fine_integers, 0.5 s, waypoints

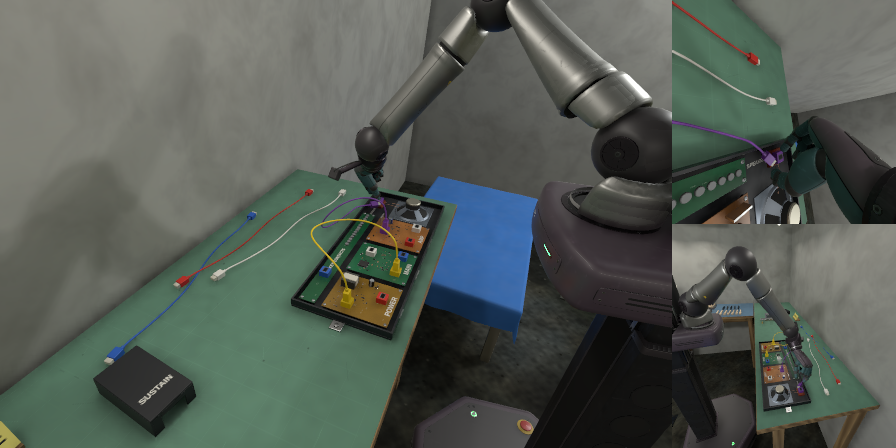R 484 -323 59, -35 -24 -91, 56 -83 0, 17, tips 15 25 124, 15 70 126, 7 44 74, -10 40 66, -21 39 59. Base. Camera 362 635 557, 19 -82 -53, -97 -25 4
48380,-32309,5916,28159,8646,-6216,1666,1490,2520,12397,1539,6994,12556,663,4378,7401,-1000,4048,6589,-2140,3910,5938,0,0,0

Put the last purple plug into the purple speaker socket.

48821,-32711,3311,24283,5953,-8850,1688,1481,2533,12396,1511,7064,12544,660,4376,7409,-1003,4049,6605,-2113,3912,5940,8,6,-1
